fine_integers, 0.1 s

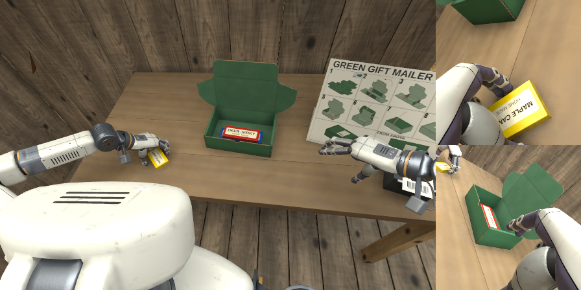R 447 -322 982, 21 36 -91, 44 79 42, 96, tips 15 -10 124, 24 103 125, 6 103 125, -10 40 66, -22 40 59. L 466 288 817, 0 0 -100, -76 65 0, 74, tips 15 -3 125, 24 -91 126, 6 -93 126, -10 -40 66, -21 -39 60. Base. Camera 62 -140 1533, 56 23 -80, 25 -96 -10
44696,-32185,98242,7473,28696,6288,9600,1522,-965,12370,2351,10313,12521,588,10303,12519,-978,4011,6606,-2161,3955,5901,46584,28820,81743,-13169,28509,9,7390,1488,-267,12454,2377,-9060,12556,583,-9254,12568,-990,-4014,6578,-2110,-3866,6004,0,0,0

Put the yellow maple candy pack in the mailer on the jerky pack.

44685,-32164,98255,7472,28693,6291,9600,1558,-976,12336,2365,10250,12520,594,10315,12515,-983,4012,6620,-2146,3923,5863,46654,28830,81569,-13136,28486,-29,6629,1488,-662,12455,2377,-8663,12557,583,-8755,12568,-997,-4009,6568,-2082,-3864,6000,-4,-1,-1
